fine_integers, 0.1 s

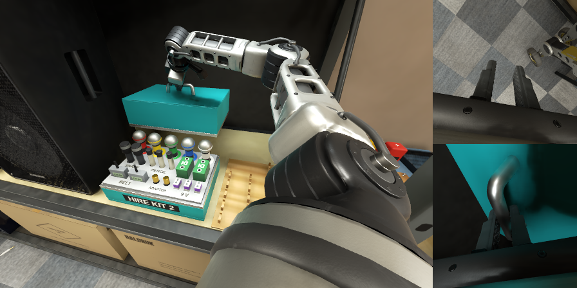R 558 -563 1139, 50 -44 -74, -25 75 -61, 16. L 263 420 1052, 19 -18 -97, -69 -73 0, 26. Base. Head -58 37. Camera 86 -75 1342, 42 -68 -60, -85 -53 0
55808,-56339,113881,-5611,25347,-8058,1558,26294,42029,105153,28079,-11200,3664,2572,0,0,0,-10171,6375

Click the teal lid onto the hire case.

54449,-52827,116276,-5618,25266,-8044,0,26251,42069,105141,28059,-11199,3651,2572,-1,1,-2,-10147,6374
